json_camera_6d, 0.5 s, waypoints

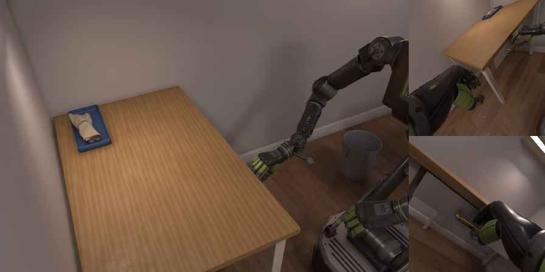R 217 173 1338, -50 83 24, -70 -22 -68, 21, tips 15 29 125, 21 64 125, 4 65 125, -13 65 121, -27 67 109. L 449 257 985, -7 64 77, 99 15 -3, 24, tips 15 -27 124, 21 -66 125, 4 -67 126, -12 -67 121, -28 -69 109. Base. Camera 1672, -4 -80 -60
{"right": {"position": [0.217, 0.173, 1.338], "rotation": [0.512, 0.514, -0.688, -0.695, -0.222, -0.683], "gripper": 0.021, "thumb": [0.015, 0.029, 0.125], "index": [0.021, 0.064, 0.125], "middle": [0.004, 0.065, 0.125], "ring": [-0.013, 0.065, 0.121], "little": [-0.027, 0.067, 0.109]}, "left": {"position": [0.449, 0.257, 0.985], "rotation": [0.135, -0.754, 0.643, 0.988, 0.150, -0.032], "gripper": 0.024, "thumb": [0.015, -0.027, 0.124], "index": [0.021, -0.066, 0.125], "middle": [0.004, -0.067, 0.126], "ring": [-0.012, -0.067, 0.121], "little": [-0.028, -0.069, 0.109]}, "base": [0.000, 0.000, 0.000]}

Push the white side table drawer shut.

{"right": {"position": [0.245, 0.131, 1.328], "rotation": [0.512, 0.514, -0.689, -0.695, -0.223, -0.683], "gripper": 0.021, "thumb": [0.015, 0.028, 0.125], "index": [0.021, 0.064, 0.125], "middle": [0.004, 0.065, 0.125], "ring": [-0.013, 0.065, 0.121], "little": [-0.028, 0.067, 0.109]}, "left": {"position": [0.449, 0.256, 0.985], "rotation": [0.135, -0.754, 0.643, 0.988, 0.149, -0.032], "gripper": 0.025, "thumb": [0.015, -0.028, 0.124], "index": [0.021, -0.066, 0.125], "middle": [0.004, -0.067, 0.126], "ring": [-0.012, -0.067, 0.121], "little": [-0.027, -0.069, 0.109]}, "base": [0.000, 0.000, 0.000]}
